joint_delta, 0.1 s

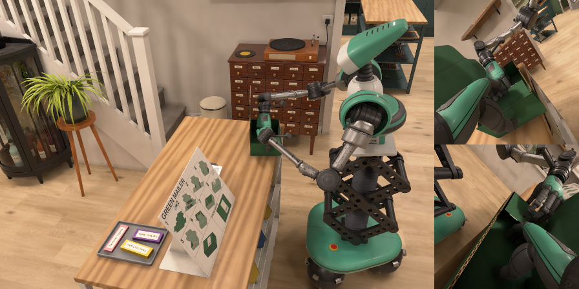R joints 56 31 -51 87 86 -80 -61, 489 -54 817, 1 1 -100, -18 98 1, 72, tips 15 4 124, 21 91 125, 4 91 125, -13 92 122, -27 92 108. L joints 29 30 -20 107 81 -75 -49, 466 70 868, 7 -33 -94, -17 93 -33, 59, tips 15 -12 124, 21 -85 125, 4 -88 125, -13 -83 122, -27 -82 111. Torso joints 221. Base. Camera 248 1603 1884, 25 -80 -55, -96 -26 -6

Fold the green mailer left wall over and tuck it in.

R500491487480486500497497t500504500i500500500m499499503r500500500l499501500 L541501459487454471539493t501495500i500503500m500502500r500501500l499498498 T499 B500500500
